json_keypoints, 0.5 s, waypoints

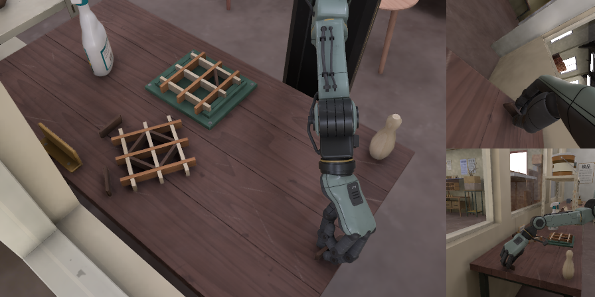R 651 302 25, 43 -14 -89, 42 91 6, 6, tips 20 42 149, 31 66 151, 8 68 150, -14 48 80. Base. Camera 1016 297 777, -50 -33 -80, -53 85 -2
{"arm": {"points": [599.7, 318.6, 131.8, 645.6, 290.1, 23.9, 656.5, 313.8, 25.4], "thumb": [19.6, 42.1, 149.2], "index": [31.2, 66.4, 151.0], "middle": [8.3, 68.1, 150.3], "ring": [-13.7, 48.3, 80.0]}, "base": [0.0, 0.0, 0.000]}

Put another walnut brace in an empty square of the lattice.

{"arm": {"points": [599.4, 317.6, 146.2, 646.5, 291.8, 38.5, 654.9, 309.9, 39.6], "thumb": [23.4, 75.3, 134.6], "index": [27.0, 50.6, 143.3], "middle": [7.1, 53.8, 142.5], "ring": [-13.7, 48.3, 74.1]}, "base": [-0.2, 0.0, 0.000]}
